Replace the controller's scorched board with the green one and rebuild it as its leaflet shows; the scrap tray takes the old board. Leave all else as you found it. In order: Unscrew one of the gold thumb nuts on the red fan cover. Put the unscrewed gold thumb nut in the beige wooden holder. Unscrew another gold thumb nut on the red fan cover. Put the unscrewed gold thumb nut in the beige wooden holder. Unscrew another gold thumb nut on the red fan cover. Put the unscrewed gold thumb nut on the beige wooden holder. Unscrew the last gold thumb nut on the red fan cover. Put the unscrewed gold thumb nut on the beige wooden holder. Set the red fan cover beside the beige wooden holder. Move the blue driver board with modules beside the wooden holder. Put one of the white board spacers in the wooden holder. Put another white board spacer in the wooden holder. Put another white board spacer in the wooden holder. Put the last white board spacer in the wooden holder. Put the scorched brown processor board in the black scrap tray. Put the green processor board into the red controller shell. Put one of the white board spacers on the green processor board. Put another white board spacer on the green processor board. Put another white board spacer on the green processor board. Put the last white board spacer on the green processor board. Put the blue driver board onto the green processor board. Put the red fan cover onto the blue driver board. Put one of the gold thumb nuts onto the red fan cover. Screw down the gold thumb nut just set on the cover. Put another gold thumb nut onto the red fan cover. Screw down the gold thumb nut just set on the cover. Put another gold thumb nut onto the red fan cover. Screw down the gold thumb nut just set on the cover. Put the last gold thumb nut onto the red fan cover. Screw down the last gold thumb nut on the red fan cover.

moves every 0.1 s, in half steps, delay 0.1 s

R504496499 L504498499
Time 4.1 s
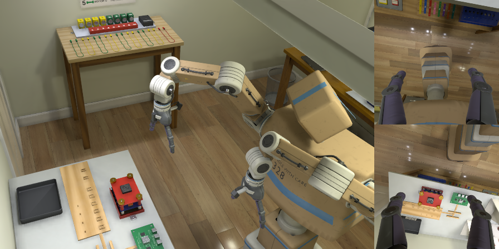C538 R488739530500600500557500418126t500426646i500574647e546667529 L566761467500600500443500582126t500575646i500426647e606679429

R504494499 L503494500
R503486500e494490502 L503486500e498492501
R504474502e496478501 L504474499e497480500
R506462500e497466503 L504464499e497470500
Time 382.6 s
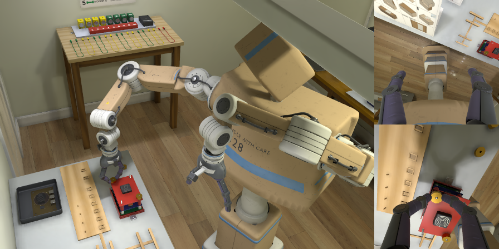C538 R439792526500600500588500548019t500482646i500517646e459694566 L527713441500600500426500567126t500575646i500426647e574634414

R503498500500610500500
R503496500500610503500
R503496500501610502500i500483493
R502498499500612500500
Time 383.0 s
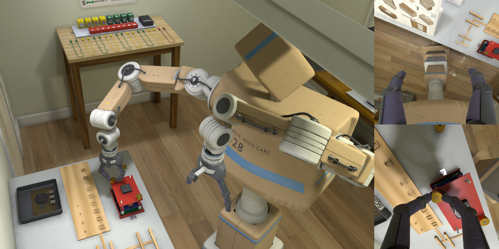C538 R439792526500600500595500468019t500482646i500518647e459694567 L527713441500600500426500567126t500575646i500426647e574634414

R502498499500612500500
R503496500500610500500
R501496502500610500500
R501498502500610500500
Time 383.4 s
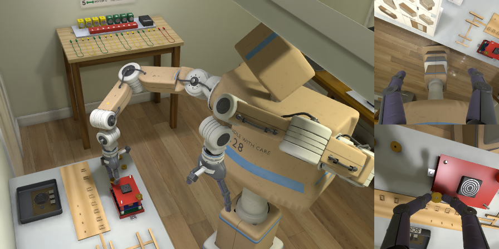C538 R439793526500600500540500408019t500482646i500517646e460695567 L527713441500600500426500567126t500575646i500426647e574634414

R503498500501610502500e499500496
R503496500501610502500
R501496502500610500500
R501498502500610500500
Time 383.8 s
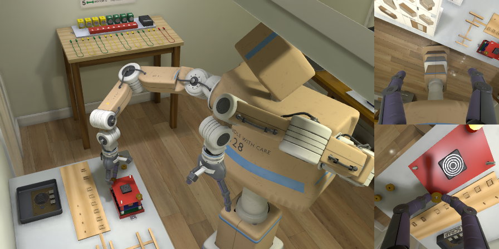C538 R439793526500600500459500409019t500482646i500517646e460696567 L527713441500600500426500567126t500575646i500426647e574634414

R503498500500612500500
R503496500500610500500
R503496500500608500500
R503498500501600502500
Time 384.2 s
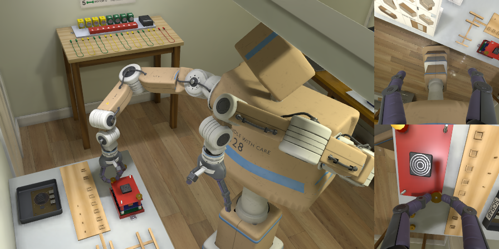C538 R438793526501600500405501470019t500481646i500517646e460697567 L527713441500600500426500567126t500575646i500426647e574634414

R503496500501566502500
hold
hold
R503498500498500501500
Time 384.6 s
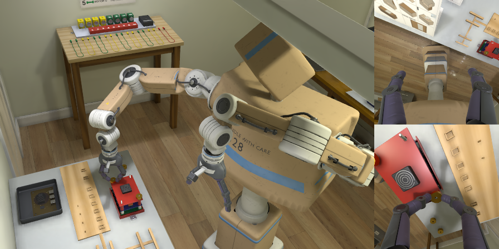C538 R438793526500600501400500508019t500481646i500517646e460697567 L527713441500600500426500567126t500575646i500426647e574634414

hold
R503496500500500500500
hold
hold
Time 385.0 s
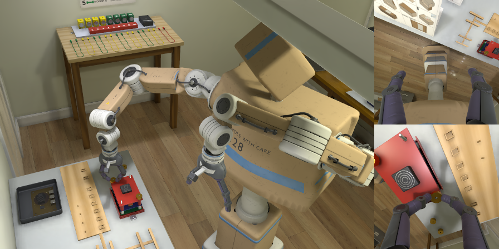C538 R438793526500600500400500508019t500481646i500517646e461697567 L527713441500600500426500567126t500575646i500426647e574634414

R503496500500496500500t500508497i500488496
R503496500500486500500t500503499i500496499
R503496500500450500500t500499500i500501500
R504496502500412500500t500497500i500503500
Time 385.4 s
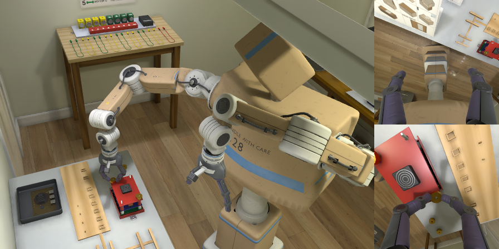C538 R438793526500600500400500499020t500480646i500517646e460697567 L527713441500600500426500567126t500575646i500426647e574634414

R504496502500394500500t500496500i500504500
R503496500498392501500
R503496500498392501500t500499500i500502500
R503496500500388500500i500502500
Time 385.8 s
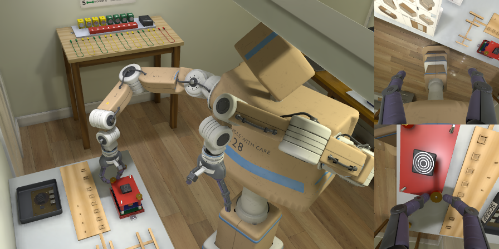C538 R438793526500600500430500428028t500476646i500521646e460696567 L527713441500600500426500567126t500575646i500426647e574634414

R503496500500390500500i500502500
R504498499500392500500t500499500
R503498500500392500500
R503496500500390500500
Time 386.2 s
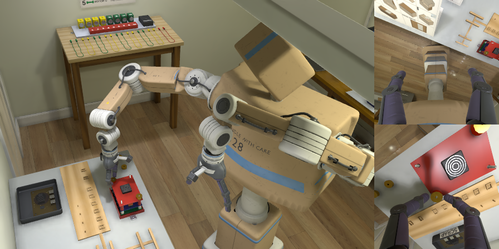C538 R438793526500600500507500400030t500476646i500523647e460696567 L527713441500600500426500567126t500575646i500426647e574634414

R504496502501392502500
R503496500500390500500
R503496500500394500500e495494494
R503496500498392501500
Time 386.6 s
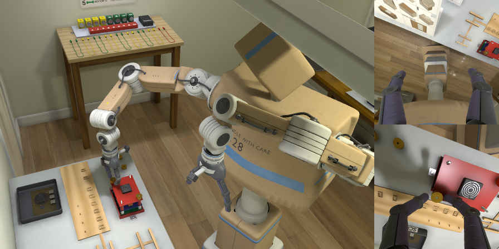C538 R438793526500600500578500438031t500476646i500523647e459694567 L527713441500600500426500567126t500575646i500426647e574634414

R503496500500392500500
R503496500500390500500
R504496499500390500500
R503496500500392500500
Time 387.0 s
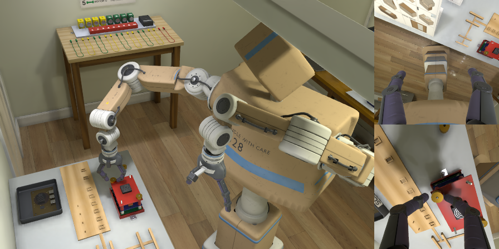C538 R438793526500600500599500515031t500476646i500523647e459694566 L527713441500600500426500567126t500575646i500426647e574634414

R503498500498392501500
R503498500498392501500
R504496502500390500500
R504496502500390500500
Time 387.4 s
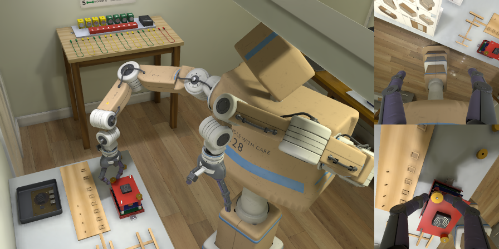C538 R438793526500600500556500583031t500476646i500523647e459693566 L527713441500600500426500567126t500575646i500426647e574634414

R503496500500390500500
R503496500500392500500
R503496500498394501500
R503496500498400501500
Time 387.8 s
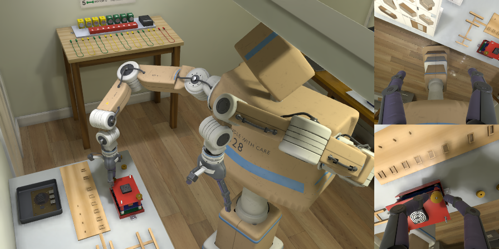C538 R438793526501600500477500597031t500476646i500523647e459693566 L527713441500600500426500567126t500575646i500426647e574634414

R503496500500438500500
R503496500500478500500
hold
hold
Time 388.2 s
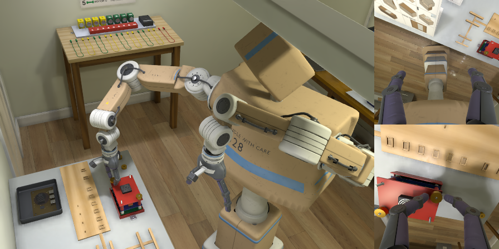C538 R438792526500600500442500581031t500476646i500523647e459693566 L527713441500600500426500567126t500575646i500426647e574634414

Rt500505500i500495500
hold
Rt500505500i500495500
Rt500501500i500495500
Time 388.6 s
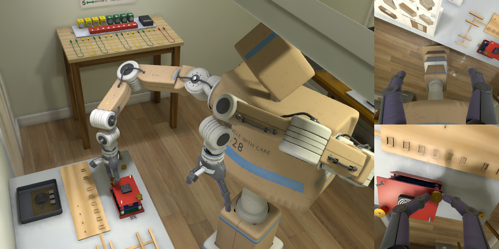C538 R438792526500600500442500582023t500479646i500519647e459693566 L527713441500600500426500567126t500575646i500426647e574634414

Rt500501500i500499500
Rt500506498i500493498
Rt500510496i500488495
Rt500512495i500484493
R503498500500508500500
R503496500500546500500t500511496
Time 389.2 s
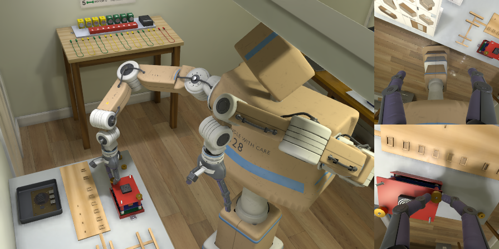C538 R438793526501600500444500583019t500481646i500517646e459693566 L527713441500600500426500567126t500575646i500426647e574634414

R503496500501588502500
R503496500501608502500
R503496500500610500500e499498498
R503496500500608500500
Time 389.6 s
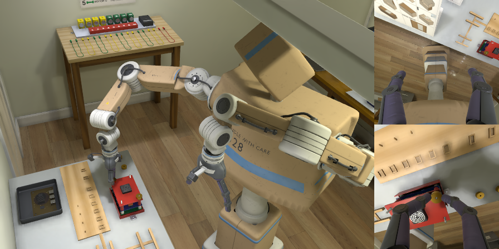C538 R438793526501600500514500599019t500481646i500517646e459693566 L527713441500600500426500567126t500575646i500426647e574634414

R503496500500612500500
R503496500501612502500
R503496500501610502500
R503496500500608500500
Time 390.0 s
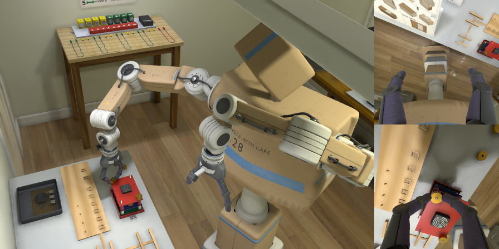C538 R439793526500600500583500556019t500481645i500518646e459693566 L527713441500600500426500567126t500575646i500426647e574634414

R502496499500610500500
R502496499500610500500
R502496499501612502500
R503496500501610502500
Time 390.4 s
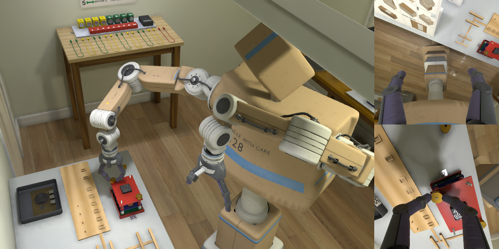C538 R439793526500600500597500476020t500482645i500518646e459694567 L527713441500600500426500567126t500575646i500426647e574634414

R503496500498610501500
R502496499498612501500
R502496499500610500500
R502496499500610500500
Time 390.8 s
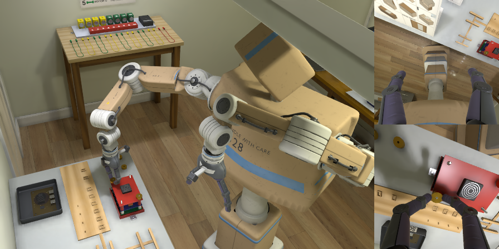C538 R439793526500600500548500412019t500482645i500518646e460695567 L527713441500600500426500567126t500575646i500426647e574634414

R502496499500610500500e498502494
R502496499500608500500
R502496499500612500500
R501496502500612500500
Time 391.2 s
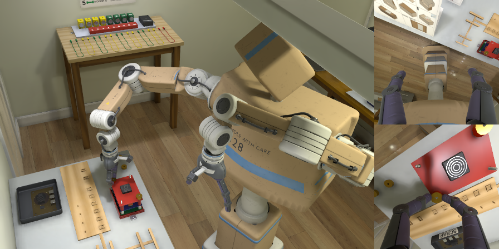C538 R439793526500600500467500406019t500482645i500518646e460696567 L527713441500600500426500567126t500575646i500426647e574634414

R501496502501610502500
R503496500501612502500
R501496502498610501500
R501496502498610501500
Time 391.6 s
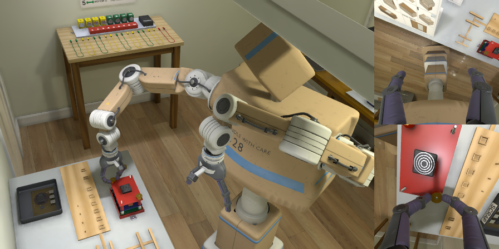C538 R439793526500600500408500461019t500481646i500517646e460697567 L527713441500600500426500567126t500575646i500426647e574634414

R503496500500604500500
R503498500500566500500
R503496500500522500500
hold
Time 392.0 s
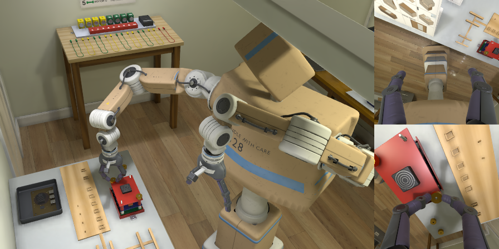C538 R439793526500600500400500510019t500481646i500517646e461697567 L527713441500600500426500567126t500575646i500426647e574634414

hold
R503496500501496502500t500508497i500488496
R503496500501486502500t500503499i500496499
R503496500500448500500t500499500i500501500
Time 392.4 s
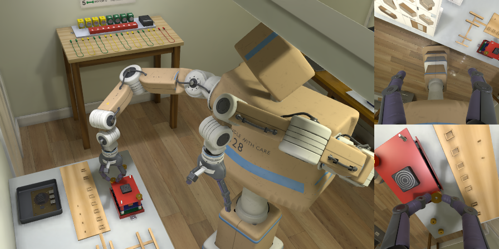C538 R439793526500600500400500505020t500481646i500518646e461698567 L527713441500600500426500567126t500575646i500426647e574634414

R503496500500410500500t500497500i500503500
R503496500500392500500t500497500i500503500
R504496502500392500500
R503496500500392500500
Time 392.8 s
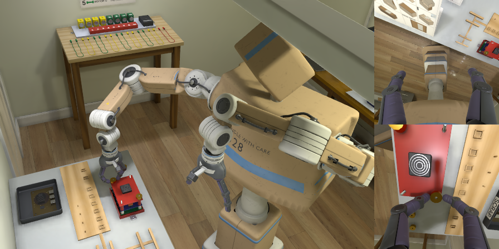C538 R439793526500600500424500435026t500478646i500521646e460697567 L527713441500600500426500567126t500575646i500426647e574634414

R503496500500394500500t500499500i500502500e495492494
R504498502500392500500
R503496500500392500500t500499500i500502500
R503496500500390500500
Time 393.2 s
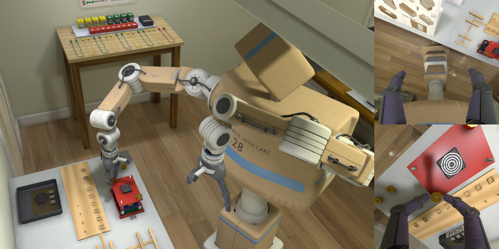C538 R439793526500600500496500400029t500477646i500522646e460695567 L527713441500600500426500567126t500575646i500426647e574634414

R503496500500392500500
R503496500500390500500
R503496500500392500500
R503496500500392500500
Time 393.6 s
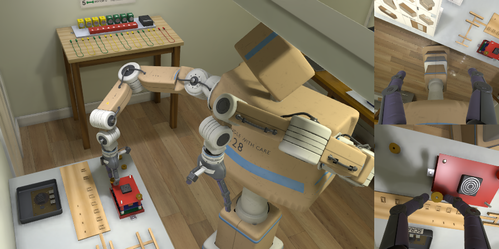C538 R438793526500600500570500429030t500476646i500523646e459695567 L527713441500600500426500567126t500575646i500426647e574634414

R503498500500392500500
R504498502500390500500
R506496500500390500500
R504496499500392500500
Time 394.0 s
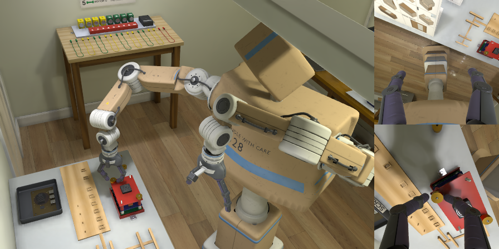C538 R439793526500600500600500504030t500476646i500523646e459694567 L527713441500600500426500567126t500575646i500426647e574634414

R502496499498392501500
R503496500498390501500
R504496502500390500500
R503496500500392500500
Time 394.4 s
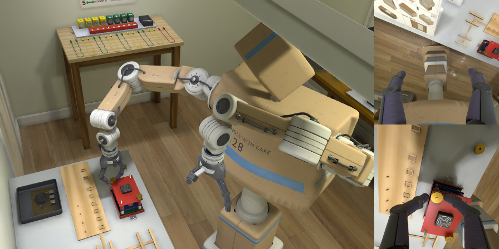C538 R439793526500600500565500576030t500476646i500523646e459694566 L527713441500600500426500567126t500575646i500426647e574634414

R503496500500390500500
R503496500500390500500
R503496500498390501500
R503498500498390501500
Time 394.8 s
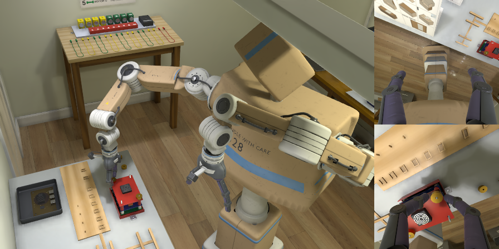C538 R438793526500600500488500599030t500476646i500523646e459693566 L527713441500600500426500567126t500575646i500426647e574634414

R504498502500398500500
R503496500500438500500
R503496500500478500500
hold
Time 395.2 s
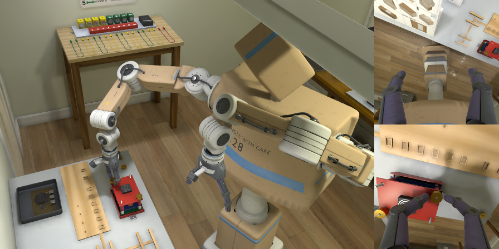C538 R439793526501600500442500582030t500476646i500523646e459693566 L527713441500600500426500567126t500575646i500426647e574634414

R503496500
Rt500504500i500496500
hold
Rt500504500
Rt500499500i500496500
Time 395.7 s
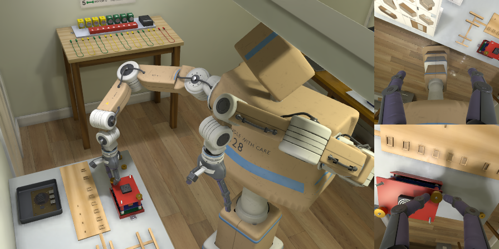C538 R438793526501600500442500582024t500479646i500520646e459693566 L527713441500600500426500567126t500575646i500426647e574634414

Rt500501500i500501500
Rt500504499i500495499
Rt500509497i500489496
hold
R503496500500508500500t500508497i500489496
R503496500500546500500e497496497
R503496500501588502500
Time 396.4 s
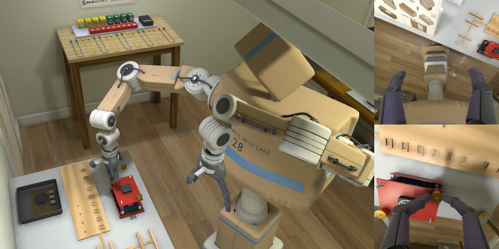C538 R438793526501600500455500589021t500481645i500518646e458693566 L527713441500600500426500567126t500575646i500426647e574634414

R503496500501606502500t500508497i500488496
R504496502500608500500t500510497i500487495
R503496500498608501500t500511497i500485495
R503496500500608500500
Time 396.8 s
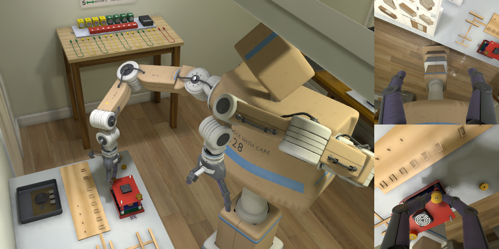C538 R438793526500600500535500594020t500481646i500518646e459693566 L527713441500600500426500567126t500575646i500426647e574634414

R503496500500608500500
R504496499501612502500t500510496
R504496499501610502500
R504496499500610500500
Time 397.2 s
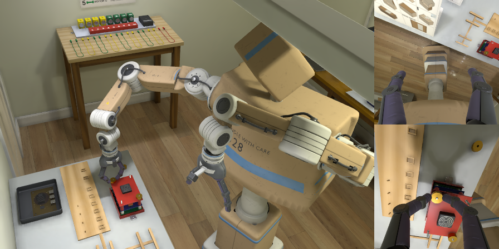C538 R438793526500600500593500538020t500482646i500519646e459694567 L527713441500600500426500567126t500575646i500426647e574634414

R504496499500612500500
R503496500500610500500
R502496499500612500500
R502496499500612500500
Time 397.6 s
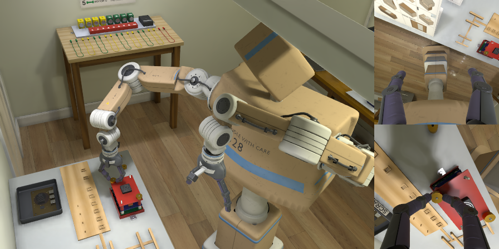C538 R439793526500600500590500456020t500482646i500519646e460695567 L527713441500600500426500567126t500575646i500426647e574634414

R502496499500610500500
R502496499498610501500e499498498
R502496499500608503500
R502496499500608500500
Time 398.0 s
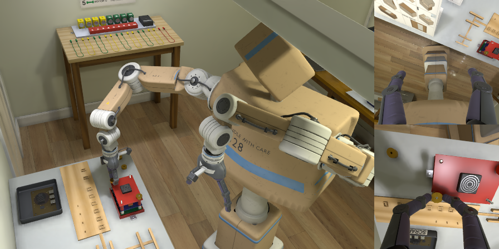C538 R439793526500600500529500404020t500482646i500519646e460695567 L527713441500600500426500567126t500575646i500426647e574634414

R502496499500612500500
R500496500500612500500
R500496500500612500500
R501496502501612502500
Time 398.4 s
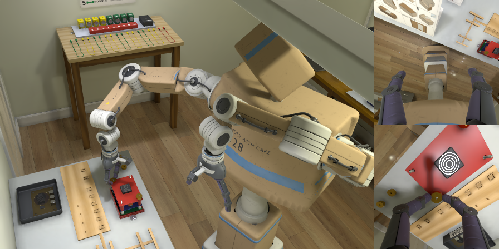C538 R439793526501600500448500415020t500481646i500518646e460696567 L527713441500600500426500567126t500575646i500426647e574634414

R501496502501612502500
R501496502500608500500
R501496502500612500500
R501496502501604502500
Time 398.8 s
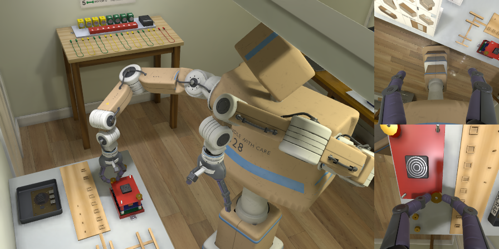C538 R439793526501600500402501481020t500481646i500518646e460697567 L527713441500600500426500567126t500575646i500426647e574634414

R501496502501564502500
R501496502500522500500
hold
hold
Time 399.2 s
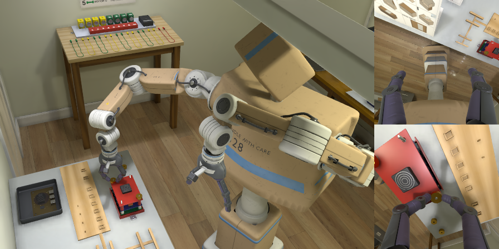C538 R438793526501600500401501511020t500481646i500518646e461698567 L527713441500600500426500567126t500575646i500426647e574634414

R504494502500494503500t500505498i500493497
R504494502500484503500t500501500i500500501
R503496503500450500500t500498500i500502500
R501496502500414500500t500496500i500503500
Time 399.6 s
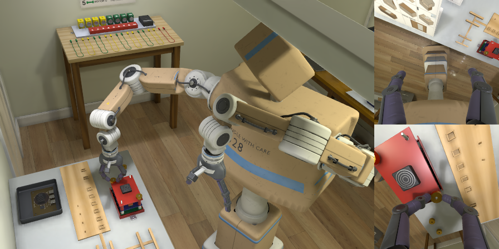C538 R438793526500600500400500493023t500480646i500519647e461697568 L527713441500600500426500567126t500575646i500426647e574634414

R503496500500398500500
R504496499500398500500
R504496499500398500500i500502500e495492494
R503496500500398500500i500502500
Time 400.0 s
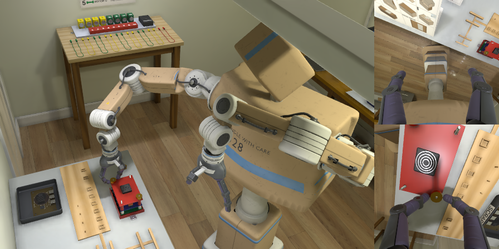C538 R438793526500600500434500425028t500476646i500521646e460696567 L527713441500600500426500567126t500575646i500426647e574634414

R503496500500396500500
R503496500500394500500
R503496500500398500500i500501500
R503496500500398500500
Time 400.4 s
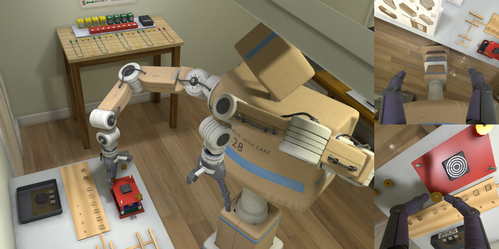C538 R438793526500600500507500400030t500476646i500523646e460695567 L527713441500600500426500567126t500575646i500426647e574634414

R503496500500396500500
R504498502500396500500
R503498500500396500500
R503496500498398501500
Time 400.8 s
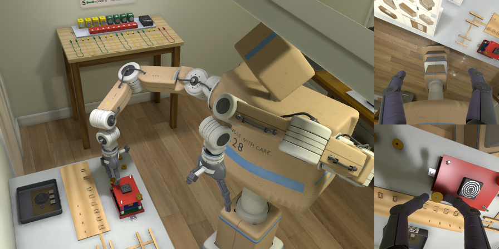C538 R438793526500600500575500434030t500476646i500523646e459695567 L527713441500600500426500567126t500575646i500426647e574634414

R504496499498394501500
R504496499501396502500
R503496500501398502500
R503496500500398500500
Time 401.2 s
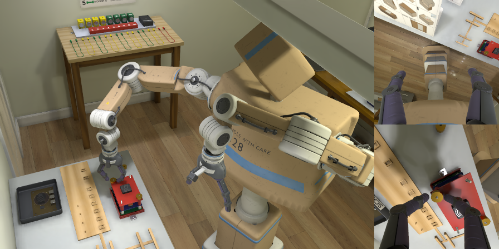C538 R438793526500600500600500508030t500476646i500523646e459694567 L527713441500600500426500567126t500575646i500426647e574634414

R503496500500398500500
R503496500500396500500
R504496502500394500500
R503496500500394500500
